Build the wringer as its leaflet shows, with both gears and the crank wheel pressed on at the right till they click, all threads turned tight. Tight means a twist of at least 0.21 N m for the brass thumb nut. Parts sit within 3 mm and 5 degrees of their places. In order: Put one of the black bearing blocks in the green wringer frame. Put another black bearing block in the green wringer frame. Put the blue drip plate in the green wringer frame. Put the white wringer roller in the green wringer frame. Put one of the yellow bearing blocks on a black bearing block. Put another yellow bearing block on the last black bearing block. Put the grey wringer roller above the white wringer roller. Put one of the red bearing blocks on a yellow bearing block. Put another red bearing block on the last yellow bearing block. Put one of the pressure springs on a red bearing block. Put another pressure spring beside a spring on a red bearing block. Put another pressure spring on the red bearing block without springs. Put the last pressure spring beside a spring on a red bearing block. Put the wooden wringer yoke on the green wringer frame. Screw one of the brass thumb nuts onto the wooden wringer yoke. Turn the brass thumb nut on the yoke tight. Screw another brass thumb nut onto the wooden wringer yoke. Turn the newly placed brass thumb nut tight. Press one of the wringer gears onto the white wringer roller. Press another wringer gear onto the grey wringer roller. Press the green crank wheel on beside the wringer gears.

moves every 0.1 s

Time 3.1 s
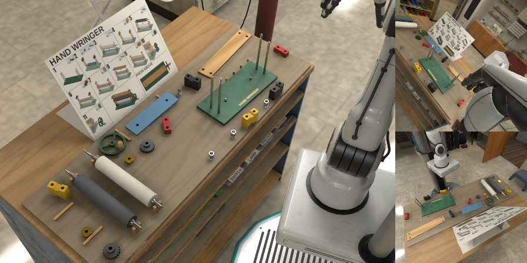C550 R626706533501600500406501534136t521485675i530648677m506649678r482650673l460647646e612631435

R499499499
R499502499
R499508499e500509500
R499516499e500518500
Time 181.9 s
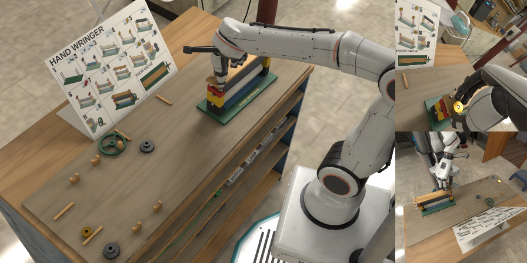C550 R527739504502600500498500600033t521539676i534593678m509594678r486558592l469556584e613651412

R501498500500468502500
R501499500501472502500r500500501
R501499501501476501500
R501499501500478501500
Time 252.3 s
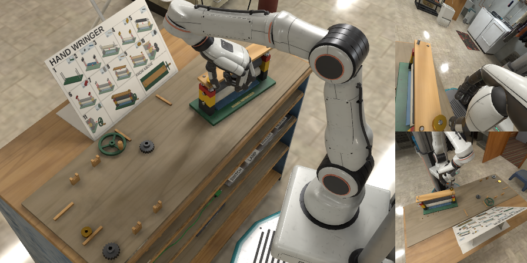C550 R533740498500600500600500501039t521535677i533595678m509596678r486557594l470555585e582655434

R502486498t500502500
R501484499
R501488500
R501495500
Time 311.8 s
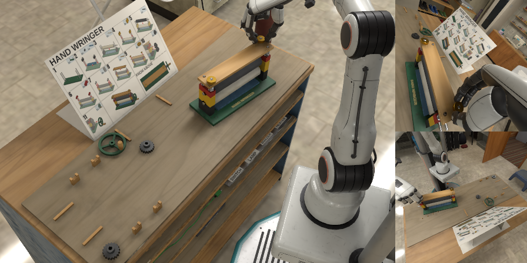C550 R564740552501600499402501520020t521545676i533586677m508586677r486558582l469558574e602656450

R499499498502539500500t502524492i499491497r499502498l500501498
R499499498502535500500t503523493m500491497
R499499498502531500500t503522493i498492497m500491497r500502499
R499499499502529500500
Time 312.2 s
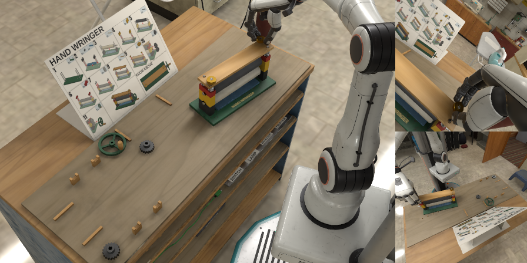C550 R564740552500600499427501568020t521545676i534587677m509587677r486560580l469559572e602652434

R499500499502526499500
R499500498501524499500i499491497
R499500498501523499500t503523493i498490497m500490496
R499500499501522499500
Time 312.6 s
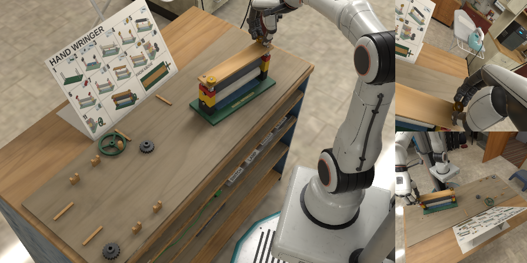C550 R564740552500600499454501589020t521546676i534587677m509587677r486561579l469559572e602651427

R499500499501521499500
R500500499501522499500
R499500499501522499500
R499500499500522499500
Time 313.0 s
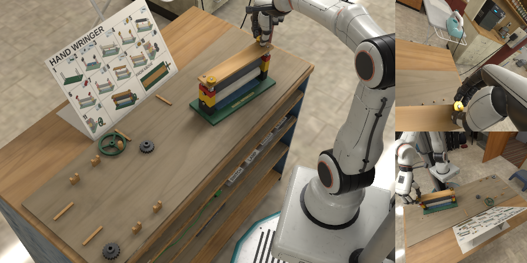C550 R563740552500600500490500599020t522546676i533587677m509587677r486561579l469559572e602651424

R499500499500524499500
R499500499500526499500
R500500499500530499500
R500500499500535499500
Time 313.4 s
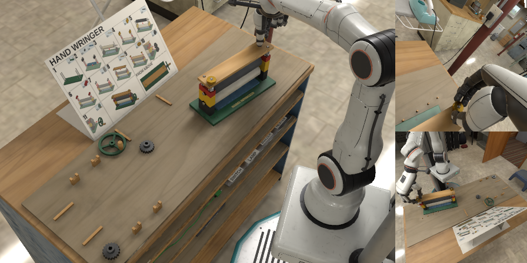C550 R563740552500600500524500597020t522546676i533588678m509587677r486561579l469559572e600651428

R500500499500539499500t500522493
R500500499500541499500
R500500499499541499500
R500500499499541499500
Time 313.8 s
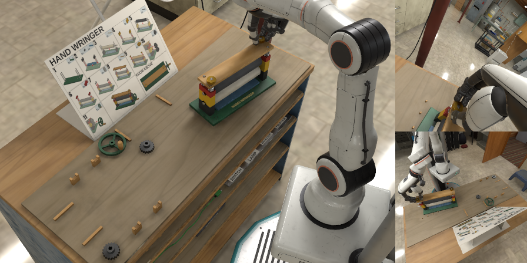C550 R563740552500600501580500560020t523546676i533588678m509587677r486561579l469559572e591654440

R500500499499539499500
R501500499498534499500
R501500499498528499500
R501500499499520500500
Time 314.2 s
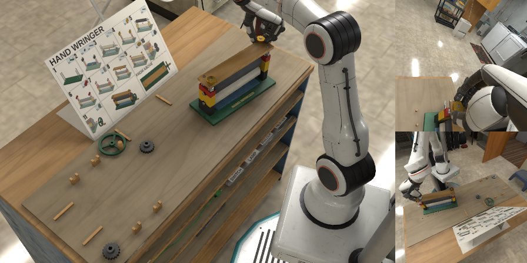C550 R563740552500600501599499517020t523546676i533588678m509587677r486561579l469559572e582661455

R501500498499511500500t500513496i499494498m499495498
R501499498499499500500t500502500i500499500m500499500
R501499498499489500500t500499500i500501500m500501500
R501498498500479500500t500499500i500502500m501502500
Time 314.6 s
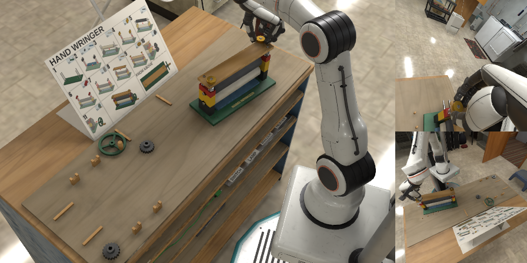C550 R563740552501600500600499507022t523545677i533588678m509587677r486561579l469559572e582661456

R501497499500471500500t499499500i500502500m500503500
R501496498500464500500t500498500i500502500m500503500
R501496499501459501500t500498500i500502500
R501496499501458501500t500498499i500501500
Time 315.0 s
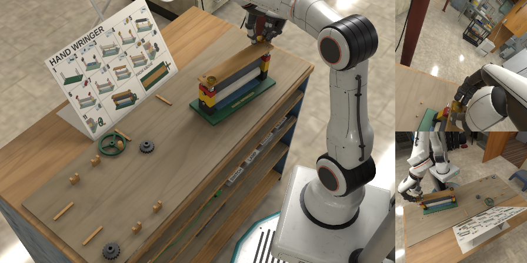C550 R563740552501600499581500558028t523542677i533591678m509591677r486561579l469559572e590655442

R501497498501458501500t499498500m500502500r500500504l501498505
R500498498501458501500i500501500r500498505l500498504
R500498499502460502500r500497510l501497508
R500498499502466502500t499500500l500499505
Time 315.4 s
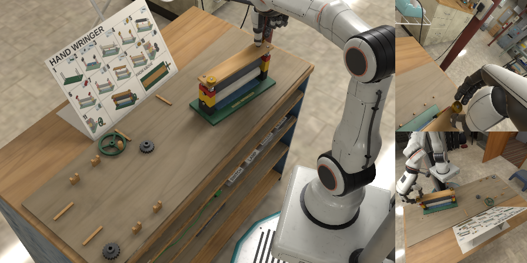C550 R563739552502600498532501595031t522540677i533592678m509592677r486558585l469557577e599651429

R500498499502470502500r500500505
R500498500501473501500r500500503l501500502
R501499500501475501500r500500503l501500502
R501498500501477502500l501500502
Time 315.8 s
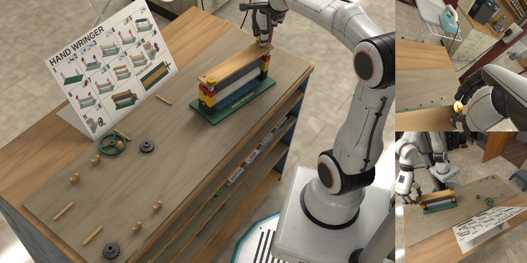C550 R563739552502600499495501600031t521540677i533593678m509593677r486558591l469556581e602651425

R501498500501478502500r500499502l500500503
R500499500501478501500
R500499500501478501500
R500498500501478501500
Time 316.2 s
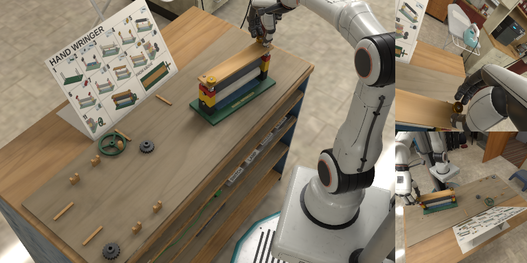C550 R563739552502600500457501590031t521540677i533593678m509593677r486557594l469556584e602651426

R501499500500478501500
R500500500500475501500
R500499501500473502500
R500499500500471501500
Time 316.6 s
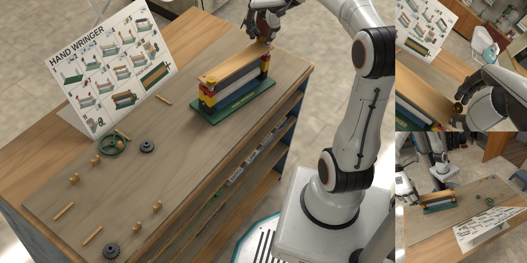C550 R563739552501600500427501568031t521540677i533593678m509593677r486557594l469556584e602652433

R500499500500468501500
R500500500499464501500
R500501500499462501500
R500503500499459500500t500501500
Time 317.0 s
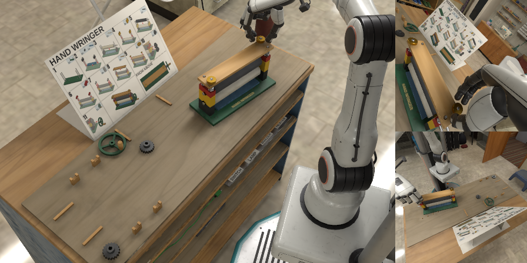C550 R563739552501600501402501521031t521540677i533593678m509593677r486557594l469556584e602655448

R500503500499462500500t500505500i500496500m500496500
R500503500498468500500
R500502500498476500500t499500500i500496500
R499501500499484500500t500499499i500496500m500496500
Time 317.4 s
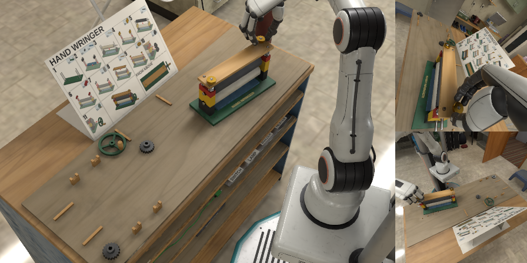C550 R563740552500600501404501473025t522542677i533589678m509589677r486557594l469556584e601663464

R499500499499492500500t500507498i500498499m500499499l501500499
Rt502522494i499493497m499493497r500501497l501500497
Rt503535488i498487495m499488494r500500496l501501496
Rt503537487i498485495m499486494r500500496
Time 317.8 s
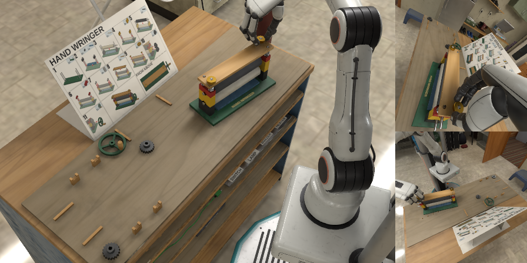C550 R564741552500600500406500466021t522545676i533587677m508586676r486557591l470556582e600664466

Rr500500496l501501496
R498499499500503500500t503534487m500486494r500500496
R498499499500508500500t502532488m500487495r500500496l500501497
R498499498500516500500t502530489i497488496m500488495r499501496l500501497
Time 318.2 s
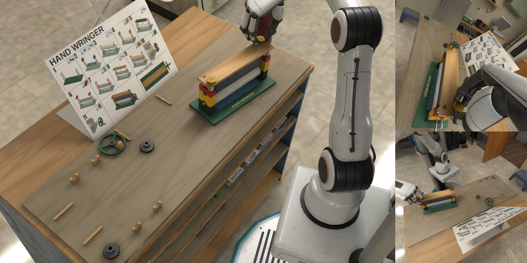C550 R564741552501600500405501469019t522545676i534586677m509586676r486557587l470557578e600663465

R499499498501525500500t502528490i497489496m499489495r499501496l500501497
R499499499501532500500t503527491i498490497m499490496r500501496l500501497
R499499499501538500500t504525492i498490497r500501497l500501497
R499499499502540501500t504524492i498491497m500490496
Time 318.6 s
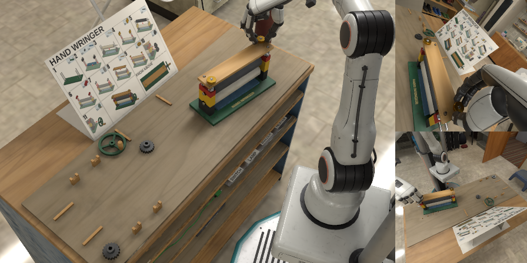C550 R564741552501600498401502517020t520545676i534586677m508587677r486558582l469559574e602657452

R499499499502540500500m500491496r499502498
R499499499502537500500t504523493l500500499
R499499499503532500500r499502499
R500499499502529500500t504524492r500502499
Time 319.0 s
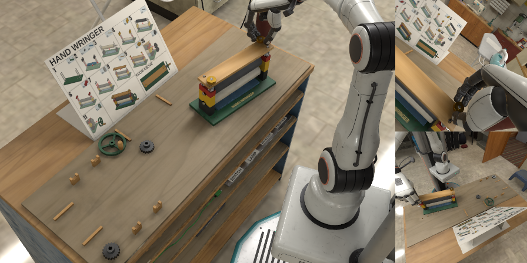C550 R563741552500600499425501566020t520545676i533586677m509587676r485560580l469559572e602652435

R500499499502528499500
R500499499502525499500
R500499499502523499500
R500499499501522499500t505526491i498488496m500489495
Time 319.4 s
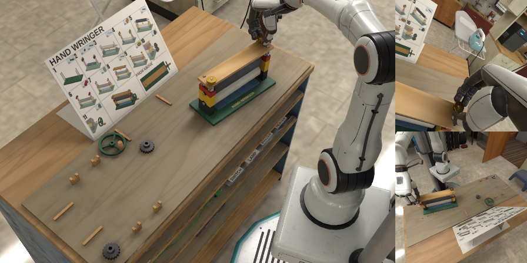C550 R563741552500600499456501590020t521546676i533587677m509587677r486561579l469559572e602651427

R500499499501521499500m500488495
R500499499501521499500i498487496
R500499499501522499500t504526491
R500499499500522499500
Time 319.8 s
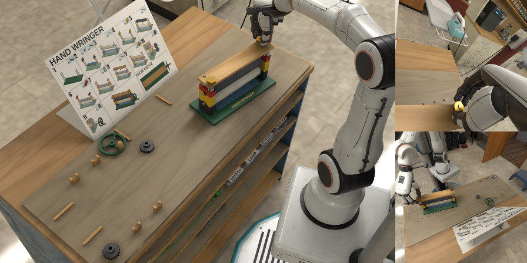C550 R563741552500600500488500599020t521546676i534587677m509587677r486561579l469559572e602651424

R500500499500524499500
R500500499500526499500
R500499499500528499500
R500499499500534499500
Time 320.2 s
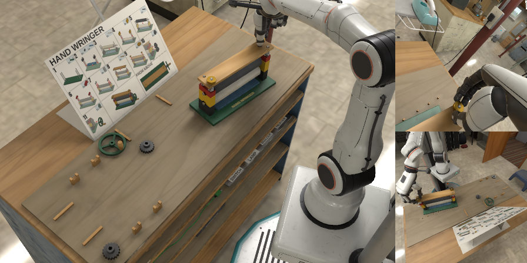C550 R563740552500600500528500596020t521546676i534587677m509587677r486561579l469559572e600651427

R501499499499539499500
R501499499499541499500t504525492m499489496
R501500499499541499500
R501499499499540499500t503524492i498488496m499490496
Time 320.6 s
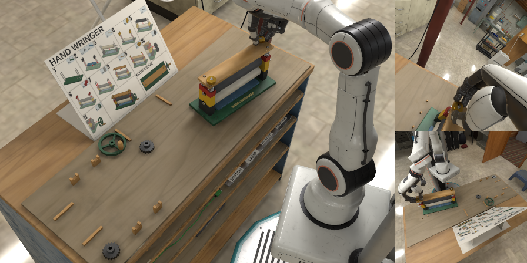C550 R563740552500600501578499563020t522546676i534587677m509587677r486561579l469559572e592654439

R501500499498540499500
R501500499498535499500t502523492m500491496
R501499499498529500500
R501499498498521500500
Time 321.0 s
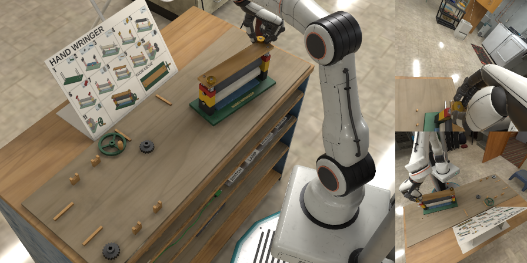C550 R563740552501600501599499513020t523546676i534587677m509586677r486561579l469559572e583661454

R501499498499512500500t501516495i498492497m500494497
R501499498499501500500t500505499i499498499m500498499
R501499498499491500500t500499500i500501500m500501500
R501498498499481500500t500499500i500501500m500501500
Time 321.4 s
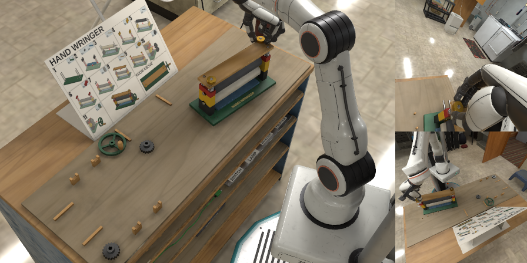C550 R563740552501600501600499508022t523544676i534588677m509587677r486561579l469559572e582662456

R501497498499472501500t500499500i500502500m500502500
R501496498500464501500t499498500i500502500m500503500
R501496499500459501500i500503500m500503500
R501497498501457501500t499498499i500501500m500502500
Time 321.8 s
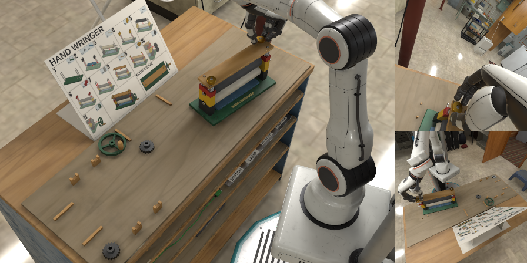C550 R563739552501600499583500555028t523542677i534591677m509590677r486561579l469559572e589655443

R501498499501458501500i500501500m500501500r500498505l501498504
R500498498501458501500t499499500m500501501
R500499499501459501500i500501501m500502501r500497510l501497508
R500499499501464502500t499499501l500499505
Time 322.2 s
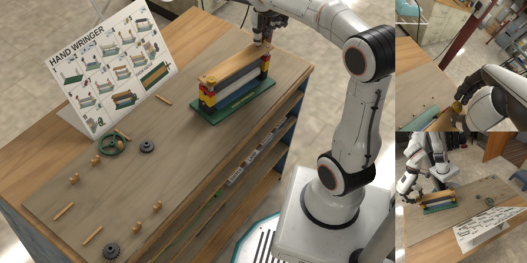C550 R563739552502600499542501591030t522540676i534592678m509592677r486559584l469557576e599651429

R500498499501469502500r500500505
R500498499502472502500r500500503l501500502
R500498499502475501500r500500503l501500502
R501498500501477501500l501500502
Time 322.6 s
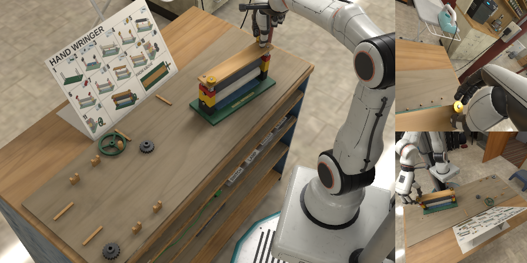C550 R563739552502600499492501600032t521539677i534593678m509593678r486558592l470556582e602651424

R501499500501478502500r500499502l500500503
R501499501501478502500
R500499501501477501500
R500499501500477501500l501499501
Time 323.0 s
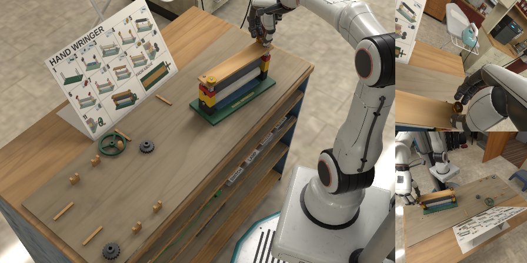C550 R563740552502600500458501591032t521539677i534593678m509593678r486557594l469556584e602651426

R501499500500478501500
R501499500500476501500
R500498501501473502500
R500499501500472502500
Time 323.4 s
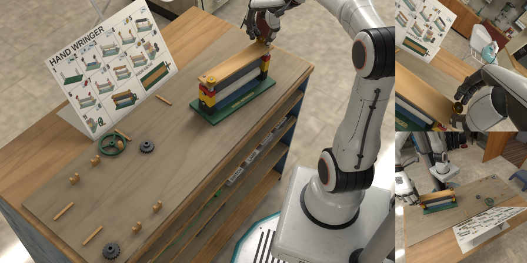C550 R563739552502600500432501574032t521539677i534593678m509593678r486557594l470555585e602652432

R500500501500469501500
R500500501500465501500
R500500501500461501500
R500501501499460501500
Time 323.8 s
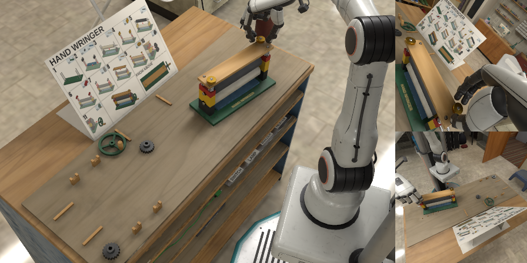C550 R563739552501600501403501524032t521539677i534593678m509593678r486557594l470555585e602655447

R500503501499461500500t500506500i500493500m500495500
R500503501499466500500
R500502500498475500500m500495500
R499501500498483500500t500504499i499498499m500499500
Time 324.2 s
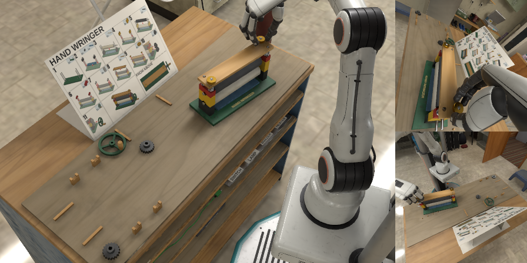C550 R563740552501600501403501478024t522542677i534587679m509589678r486557594l470555585e601662463

R499501500499490500500t500511497i499495498m500497498r500501497l500501497
Rt501519494i498492497m499493497r500500496l501500496
R499500500500499501500t500521493i499491497m499492496r500500496l501501496
Rt500522493i498490497m499492497r500500496l501501496
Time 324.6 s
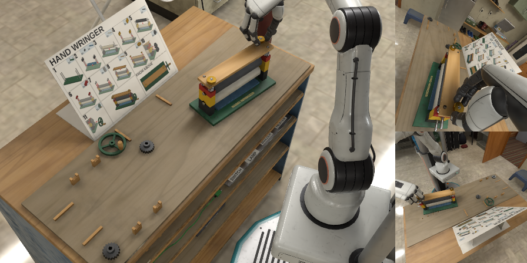C550 R564741552501600500406501466020t523545676i533585678m508587677r486557590l470556581e600664466

Rt500522493m500491497r500500496l501501496
R498499499501502500500t500524492i498489496m500491496r500500496
R498499500501507500500r500501496l500501497
R498500500501515500500t501523493i499490497r500501496l500501497
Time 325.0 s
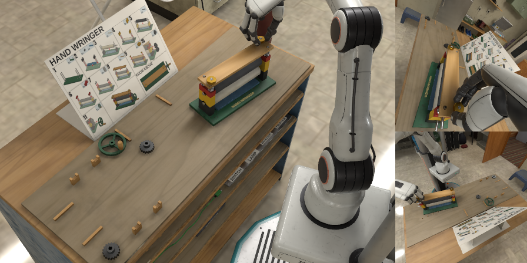C550 R564741552501600500405501469020t522545676i533584677m509587677r486557586l471557578e600663465

R498499500501523501500t501522493i498491497m500492497r499501496l500501497
R499499500501531501500r499501497l500501497
R499499500502537501500t502520494i498493498m500493498r499501497
R499499500502540500500t506520494m499493497r500502498l500501498
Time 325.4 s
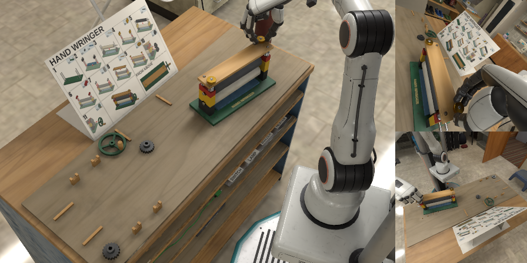C550 R563741552501600498400501506020t516544676i534584677m509587677r486558581l470558574e602657452

R500499500502540500500t511519495i499494498l500501499
R500500499502537500500t511517496r500502499
R500500499503534500500m500494498r499502499
R499500499503530500500t508518495i498491497
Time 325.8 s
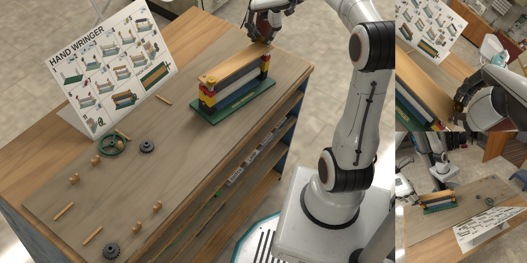C550 R564741552501600498424502565020t519545676i534586678m508587677r486560580l469560572e602652436

R499500498502527500500i498490497
R499500498502524499500
R499500498502522499500
R499500499501522499500
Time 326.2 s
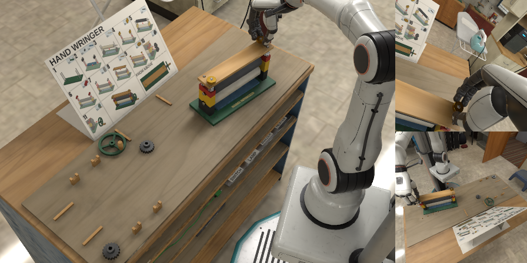C550 R564741552500600499453501589020t520546676i534587678m509587677r485561579l469560572e602651427

R499500499501522500500
R499500498501521500500t507516495
R499500498501521499500
R499500499501522499500
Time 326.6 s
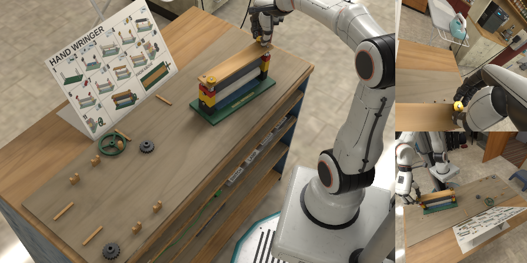C550 R564741552500600499481501598020t520546676i534587678m509587677r485561579l469560572e602651424

R499500499500524499500
R499500499500525499500t506518495i497488496
R499500499500527499500i497487496
R499500499500532499500m500494497
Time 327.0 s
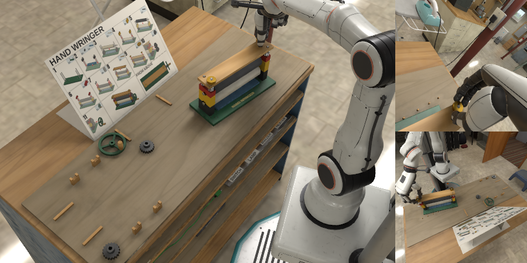C550 R564740552500600500519500598020t522546676i534588678m509587677r485561579l469560572e601651427

R499500499500538499500
R499500499500540498500
R499500499499540498500
R500500499499541499500t504518495i498489496
